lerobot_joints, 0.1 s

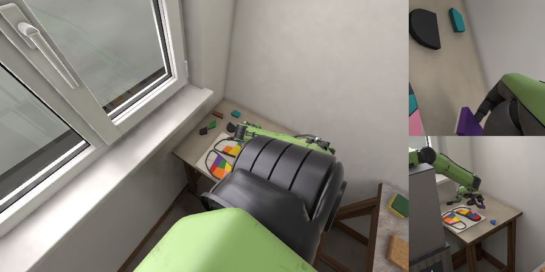R joints -23 48 82 -74 67, 205 -612 63, -49 -25 -84, 43 -90 1, 16, tips 15 25 124, 16 70 125, 6 43 69, -10 41 61. Torso joints 862. Base. Head -49 56. Camera 97 -54 806, 37 -43 -82, -75 -66 0
{"j1.pos": -23.2, "j2.pos": 48.2, "j3.pos": 81.8, "j4.pos": -73.7, "j5.pos": 66.9, "grip.pos": 17, "thumb_x.pos": 15.5, "thumb_y.pos": 25.4, "thumb_z.pos": 124.4, "index_x.pos": 15.5, "index_y.pos": 69.6, "index_z.pos": 125.5, "middle_x.pos": 6.3, "middle_y.pos": 43.5, "middle_z.pos": 68.7, "ring_x.pos": -10.0, "ring_y.pos": 41.4, "ring_z.pos": 60.9, "t1.pos": 862.1, "forward.pos": 0.0, "left.pos": 0.0, "turn_left.pos": 0.0, "pan.pos": -48.7, "tilt.pos": 55.5}

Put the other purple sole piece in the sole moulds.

{"j1.pos": -25.8, "j2.pos": 49.1, "j3.pos": 86.9, "j4.pos": -68.5, "j5.pos": 58.6, "grip.pos": 1, "thumb_x.pos": 15.6, "thumb_y.pos": 29.5, "thumb_z.pos": 124.1, "index_x.pos": 15.3, "index_y.pos": 66.0, "index_z.pos": 125.0, "middle_x.pos": 6.3, "middle_y.pos": 43.5, "middle_z.pos": 69.2, "ring_x.pos": -10.0, "ring_y.pos": 40.9, "ring_z.pos": 61.6, "t1.pos": 862.0, "forward.pos": 0.0, "left.pos": 0.0, "turn_left.pos": 0.0, "pan.pos": -48.7, "tilt.pos": 55.5}
